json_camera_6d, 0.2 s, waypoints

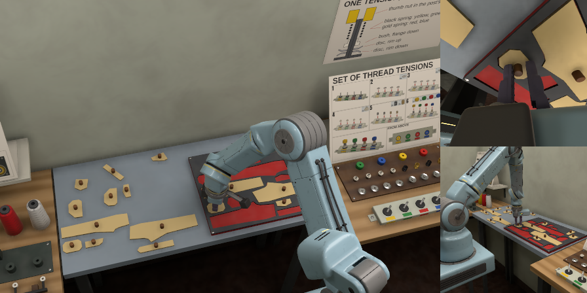R -14 182 1545, -5 62 78, 22 -76 61, 16. Base. Camera 1343, 5 -63 -78
{"arm": {"position": [-0.014, 0.182, 1.545], "rotation": [-0.974, -0.203, 0.099, 0.220, -0.757, 0.615], "gripper": 0.016}, "base": [0.000, 0.000, 0.000]}

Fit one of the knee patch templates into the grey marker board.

{"arm": {"position": [-0.016, 0.174, 1.529], "rotation": [-0.974, -0.203, 0.098, 0.220, -0.751, 0.623], "gripper": 0.016}, "base": [0.000, 0.000, 0.000]}
